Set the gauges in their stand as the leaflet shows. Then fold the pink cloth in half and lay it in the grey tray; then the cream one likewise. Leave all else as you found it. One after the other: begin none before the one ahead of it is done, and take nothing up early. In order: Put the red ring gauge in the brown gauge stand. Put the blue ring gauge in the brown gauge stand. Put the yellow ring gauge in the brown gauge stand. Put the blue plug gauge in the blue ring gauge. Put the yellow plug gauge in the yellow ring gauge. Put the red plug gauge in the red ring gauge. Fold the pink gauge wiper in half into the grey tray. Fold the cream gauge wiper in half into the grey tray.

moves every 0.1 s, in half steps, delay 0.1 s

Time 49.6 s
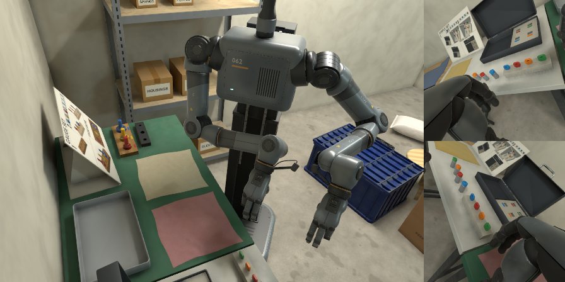C538 R540702417499600500444499417055t517511624i527583625m506583625r487540566e493676501 L580697390500600500556500583056t517489624i527418625m506417625r487460567e653655477

R498500500 B500500425
B500500422
B501500421
B501500422
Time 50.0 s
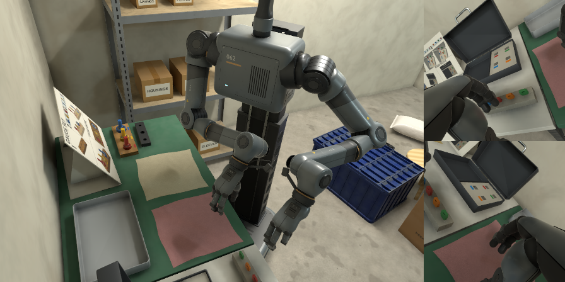C538 R512702424499600500425500434055t517511624i527583625m506583625r487540566e489676515 L545697388500600500575500566056t517489624i527418625m506417625r487460567e640655456

B500500424
B500500428
B501500435
B501500442
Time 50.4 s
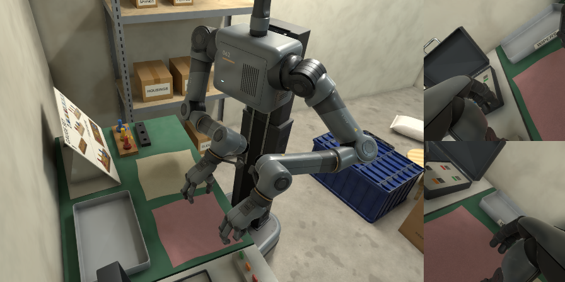C538 R494702434499600500414500450055t517511624i527583625m506583625r487540566e488676530 L519697392500600500586500550056t517489624i527418625m506417625r487460567e623655438

B500500451
R502500500 B500500460
B500500471
L504498499 B500500482
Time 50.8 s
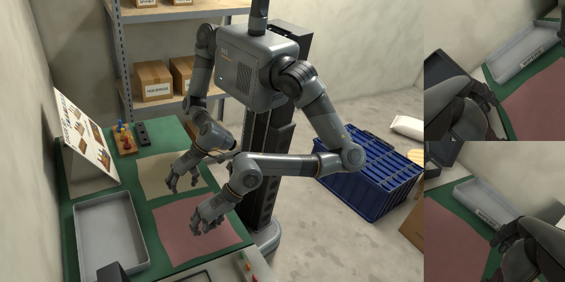C538 R483702442500600500408500461055t517511624i527583625m506583625r487540566e490676538 L502697397500600500592500539056t517489624i527418625m506417625r487460567e611655430

R502500498
hold
L502502500500498500500
hold
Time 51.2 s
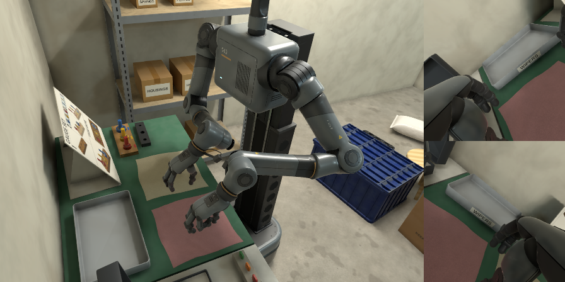C538 R482702443499600500407500462055t517511624i527583625m506583625r487540566e490676538 L501697397500600500592500538056t517489624i527418625m506417625r487460567e610655430

hold
hold
R504530501 L504536501
R511562502500498500500 L508574501
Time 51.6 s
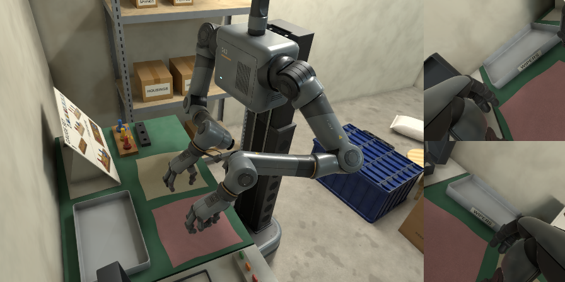C538 R483704443499600500408500462055t517511624i527583625m506583625r487540566e490676539 L502700398500600500592500539056t517489624i527418625m506417625r487460567e610656431

R512580502 L510596500500498500500
R512580502500498500500 L510600500
R511568504 L511586502
R509548503498498500500 L509562503
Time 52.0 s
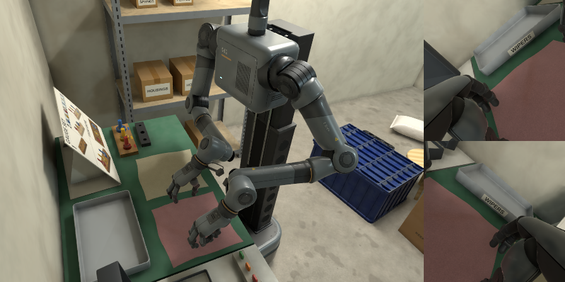C538 R486721443499600501408500461055t517511624i527583625m506583625r487540566e492677542 L504720398500600500592500539056t517489624i527418625m506417625r487460567e610661437

R506526501 L507532503
R502508502 L502508502
hold
hold
hold
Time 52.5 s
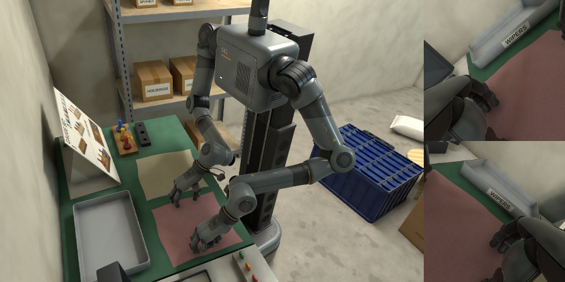C538 R487724443499600500408499460055t517511624i527583625m506583625r487540566e493678542 L504724398500600500592500539056t517489624i527418625m506417625r487460567e609661438

hold
R500506500500502500500 L504502499
R502516498500504500500 L508506499500502500500
R501520496 L508508499500504500500
R502514498 L504508499
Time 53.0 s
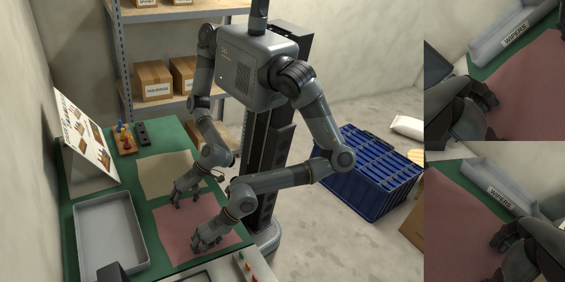C538 R487726443499600500408499462056t515511624i527583625m506583625r487540566e494677541 L506725398500600500593500538056t517489624i527418625m506417625r487460567e610661438

Rt502500500 L502510498
R500512500 L500510498
R500510500t503499500i500500499 L500512498
R500508500 Li500499500
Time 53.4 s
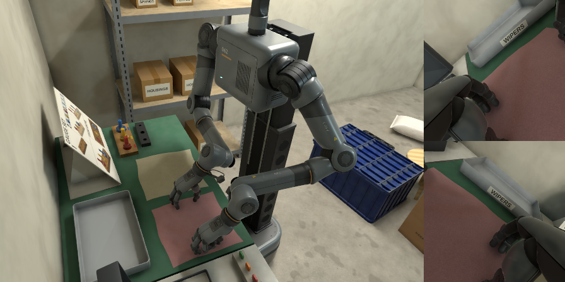C538 R487726443500600499408499461056t515511624i527583625m506583625r487540566e494677541 L506726398500600500593501538056t517490624i527418625m506418624r487460567e610661438

L502510500t499499500
Rt503499500
hold
R500508500500502500500t504499500 Lt499499500i500498500
hold
R498508498 L498510498
R493508495m500501500 L493510495t499498500
R491508493t504500500m500501500 L491510493t499498500m500499501
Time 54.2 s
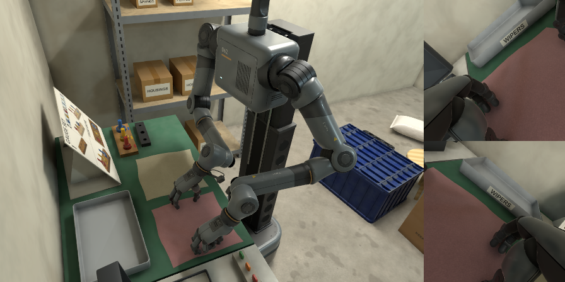C538 R486726443500600499408499462057t516509623i527583624m506582624r487540566e493677541 L505726398500600500593500538056t517491624i527418625m506418624r487460567e610661437

R489506494 L489510494t499497500i500497500
R489506494t502507500i499495500m500496500 L489510494t500494500i500505500m500504501
R489506494t500507500 L489510494m500504500
R489506494t499502500i499495500m500496500 L489510494t500499500i500505500m500504500
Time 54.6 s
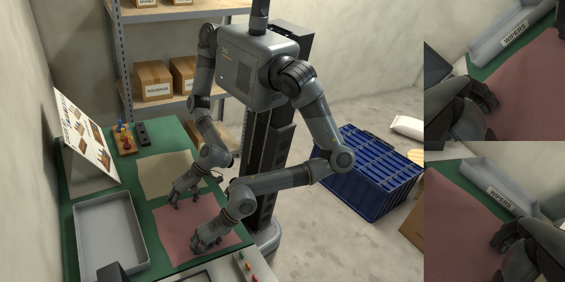C538 R485726442500600500408500462056t518508623i527581624m506580624r487540566e493677541 L504726397499600500593501538053t516492623i526421625m506423624r487460567e608662437

R489506496i500495500m500496500 L491510495i500505500m500504500
R489506496i500496500m500496500 L491510495i500504500m500504500
R491506495i500496501m500496501 L493510493t501498500i500504500m500504500
R491506495i500496501m500496501 L495508495i500504500m500504500
